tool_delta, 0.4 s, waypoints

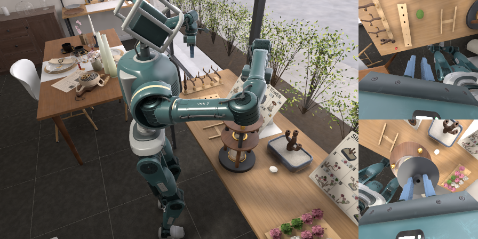R 279 604 834, 1 100 0, 90 -1 -43, 25. L 34 623 1283, 0 100 0, -9 0 -100, 16. Base. Camera 1053, -4 66 75, 100 7 0

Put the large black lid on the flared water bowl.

R502469518500500500492 L500500500 B500500500
